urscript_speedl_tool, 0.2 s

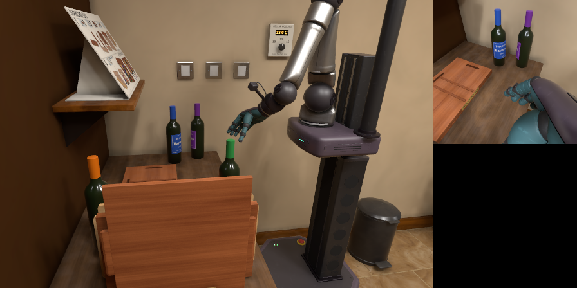R 79 347 982, -51 83 -22, -30 6 95, 96, tips 15 -9 124, 21 102 125, 4 103 125, -13 102 122, -27 98 106. Base. Camera 631, 1 37 93, 100 -2 0

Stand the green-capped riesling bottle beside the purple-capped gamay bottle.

speedl(in_tool([0.007, -0.192, 0.009, 0.02, -0.42, -0.34]), a=5)
rq_move(0)
set_thumb([0.000, 0.000, 0.000])
set_index([0.000, 0.000, 0.000])
set_middle([0.000, 0.000, 0.000])
set_ring([0.000, 0.000, 0.000])
set_little([0.000, 0.000, 0.000])
set_base([0.000, 0.000, 0.00])
